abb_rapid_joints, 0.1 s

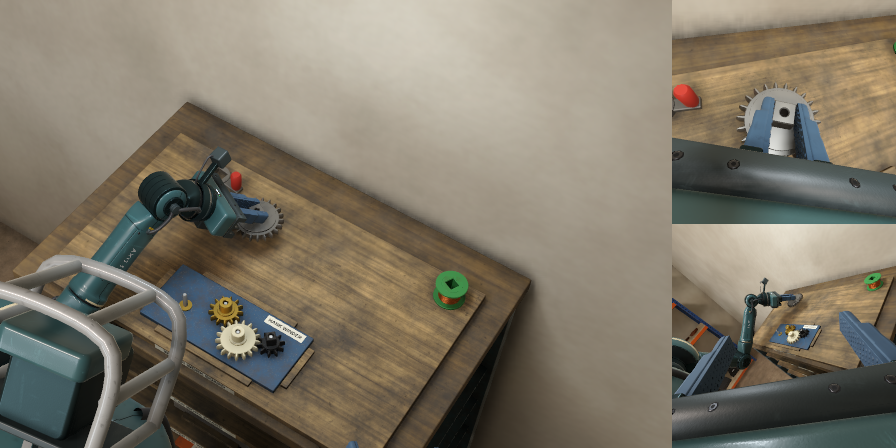R joints 7 53 30 134 -63 67 2, 352 -212 344, 43 89 -17, 80 -46 -40, 110. L joints 18 25 11 105 -144 75 -11, 569 357 99, 77 -14 -62, -18 -98 0, 22. Torso joints 451. Base. Camera -156 -598 1589, 43 45 -78, 77 -64 6
T_ROB_R: MoveAbsJ [6.8,52.8,29.7,133.7,-63.0,66.8,1.8], vmax, fine, tool0;
T_ROB_R: g_MoveTo 110.0;
T_ROB_L: MoveAbsJ [18.0,24.8,10.5,105.1,-144.3,75.3,-11.5], vmax, fine, tool0;
T_ROB_L: g_MoveTo 21.9;
Set_torso [450.6];
Set_base [0.0,0.0,0.0];

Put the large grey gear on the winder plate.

T_ROB_R: MoveAbsJ [6.6,52.6,29.9,133.8,-63.0,66.9,1.7], vmax, fine, tool0;
T_ROB_L: MoveAbsJ [10.5,26.0,15.1,116.2,-139.1,79.0,-11.3], vmax, fine, tool0;
T_ROB_L: g_MoveTo 0.0;
Set_base [0.1,0.0,0.0];
